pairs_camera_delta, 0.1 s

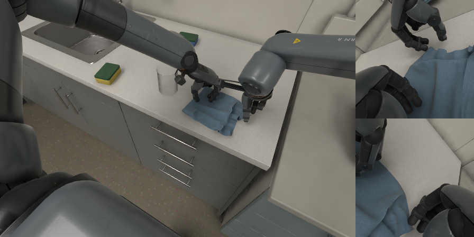R 227 -17 594, 8 74 66, 48 -61 63, 30, tips 17 24 123, 26 70 125, 6 70 124, -13 40 67. L 92 -73 650, -1 61 79, -99 13 -11, 31, tips 17 -23 124, 26 -70 125, 6 -70 124, -13 -40 67. Camera 489, 0 -62 -79

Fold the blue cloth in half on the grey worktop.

R: position x=+0 y=+2 z=+1 thumb thumb_x=+0 thumb_y=+0 thumb_z=+0 index index_x=+0 index_y=+0 index_z=+0 middle middle_x=+0 middle_y=+0 middle_z=+0 ring ring_x=+0 ring_y=-1 ring_z=+0 | L: position x=+0 y=+1 z=+0 grip=-1 thumb thumb_x=+0 thumb_y=+0 thumb_z=+0 index index_x=+0 index_y=+0 index_z=+0 middle middle_x=+0 middle_y=+0 middle_z=+0 ring ring_x=+0 ring_y=+0 ring_z=+0
